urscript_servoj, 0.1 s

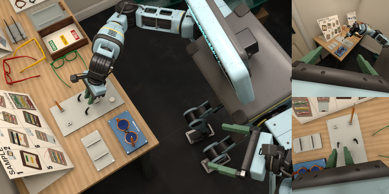R joints 116 47 -74 103 -111 84 46, 614 -237 105, 44 5 -90, 13 -99 0, 22. L joints 109 54 0 137 107 -94 32, 337 212 398, 59 -68 -42, -77 -63 -6, 110. Torso joints 319. Base. Camera 592 323 1122, -17 -41 -90, -90 43 -2
servoj([2.0192, 0.8226, -1.2856, 1.7943, -1.9452, 1.4657, 0.8105]) # right
rq_move(205) # right
servoj([1.8981, 0.9378, 0.0051, 2.3994, 1.8759, -1.6422, 0.5621]) # left
rq_move(0) # left
set_torso([0.319])
set_base([0.000, 0.000, 0.0000])

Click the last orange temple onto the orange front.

servoj([2.0132, 0.7947, -1.2790, 1.6033, -1.9392, 1.4083, 0.6543]) # right
servoj([1.8969, 0.9382, 0.0059, 2.3991, 1.8761, -1.6423, 0.5612]) # left
set_base([0.000, 0.000, 0.0003])
